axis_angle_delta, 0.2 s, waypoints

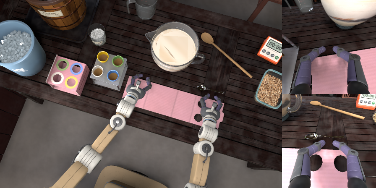R 750 -206 27, 86 6 -51, 7 -100 0, 20, tips 0 -19 146, 0 18 147. L 726 146 27, 85 -6 -52, -7 -100 0, 20, tips 0 19 146, 0 -17 147. Base. Camera 328 3 1389, 22 9 -97, 35 -94 -1

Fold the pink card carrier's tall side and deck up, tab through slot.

right position: 0.4 0.0 -1.3; rotation: 0.29 0.92 0.26 0.1; gripper: 2.0; thumb: 0.0 0.0 0.0; index: 0.0 0.0 0.0
left position: 0.3 0.0 -1.2; rotation: 0.09 0.19 -0.98 0.1; gripper: 2.0; index: 0.0 0.0 0.0
base: 0.0 0.0 0.0
